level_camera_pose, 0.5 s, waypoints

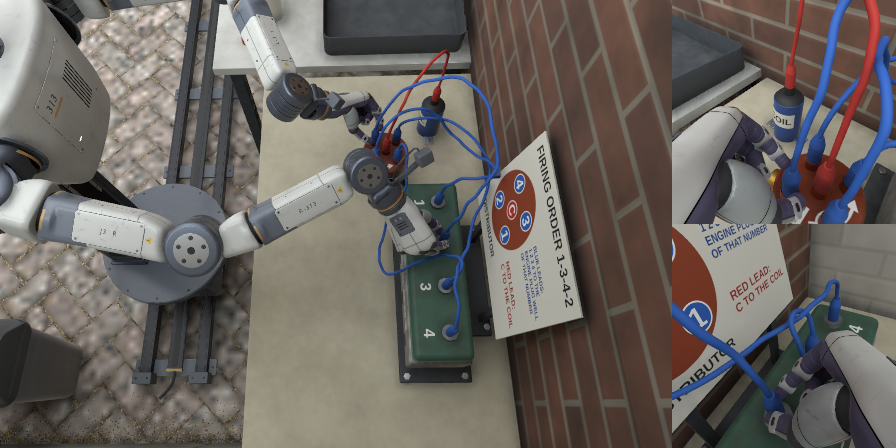R 179 865 304, 61 78 13, 21 0 -98, 3, tips 15 33 125, 16 58 127, 7 44 68, -9 40 60, -21 40 54. L 54 882 556, 51 79 -35, -57 0 -82, 14, tips 15 -26 124, 15 -67 125, 7 -43 74, -10 -40 66, -21 -39 60. Base. Camera 1031, -3 93 36, 100 3 0
R545716326561578513521500402003t500500500i500500500m500500500r500500500l500500500 L514721389551579465443500418014t500500500i500500500m500500500r500500500l500500500 B500500500

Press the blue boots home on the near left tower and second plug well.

R545719326561578513521500402000t504531487i505468484m500500496r500501497l500502497 L514720389551579465443500418014
